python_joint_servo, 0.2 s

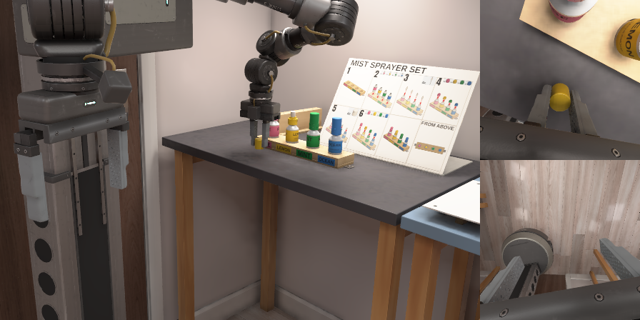R joints -48 125 23 114 -54 9 139, 432 -462 231, 0 0 -100, 0 -100 0, 110. L joints 73 27 137 130 69 -36 -158, 153 473 39, 0 0 -100, 100 -4 0, 26. Torso joints 880. Base. Camera 880 -860 447, -49 82 -29, 86 51 1
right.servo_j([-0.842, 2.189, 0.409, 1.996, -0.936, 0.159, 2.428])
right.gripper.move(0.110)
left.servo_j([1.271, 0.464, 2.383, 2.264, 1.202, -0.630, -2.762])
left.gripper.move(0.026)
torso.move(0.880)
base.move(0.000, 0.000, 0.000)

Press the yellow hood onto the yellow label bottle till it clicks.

left.servo_j([1.425, 0.498, 2.227, 2.359, 1.232, -0.498, -2.854])
left.gripper.move(0.000)
